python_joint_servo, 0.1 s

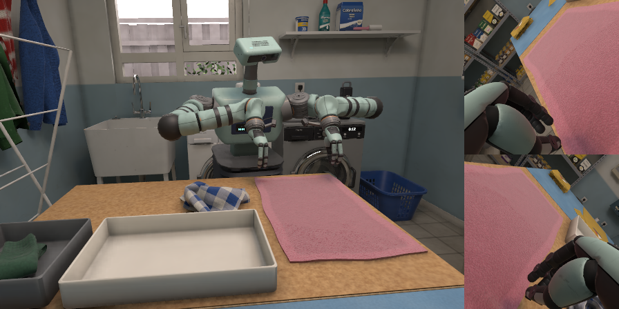R joints 89 46 -58 121 92 -128 134, 531 -63 892, 8 -1 -100, 99 -8 8, 4, tips 12 31 104, 19 48 107, 2 48 106. L joints 82 71 -55 125 82 -95 98, 551 174 891, 8 0 -100, -99 8 -8, 14, tips 13 -25 104, 18 -52 106, 3 -52 105. Torso joints 130. Base. Camera 1397 -314 1161, -95 17 -25, 18 98 -2
right.servo_j([1.560, 0.805, -1.020, 2.106, 1.602, -2.240, 2.335])
right.gripper.move(0.004)
right.move_thumb(0.012, 0.031, 0.104)
right.move_index(0.019, 0.048, 0.107)
right.move_middle(0.002, 0.048, 0.106)
left.servo_j([1.435, 1.236, -0.964, 2.175, 1.434, -1.651, 1.711])
left.gripper.move(0.014)
left.move_thumb(0.013, -0.025, 0.104)
left.move_index(0.018, -0.052, 0.106)
left.move_middle(0.003, -0.052, 0.105)
torso.move(0.130)
base.move(0.000, 0.000, 0.000)

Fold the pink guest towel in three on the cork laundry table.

right.servo_j([1.520, 0.804, -1.065, 2.186, 1.446, -2.266, 2.388])
right.gripper.move(0.061)
right.move_thumb(0.012, -0.001, 0.104)
right.move_index(0.019, 0.076, 0.107)
right.move_middle(0.003, 0.073, 0.106)
left.servo_j([1.360, 1.252, -0.962, 2.272, 1.233, -1.631, 1.800])
left.gripper.move(0.047)
left.move_thumb(0.013, -0.007, 0.104)
left.move_index(0.018, -0.071, 0.106)
left.move_middle(0.003, -0.071, 0.105)
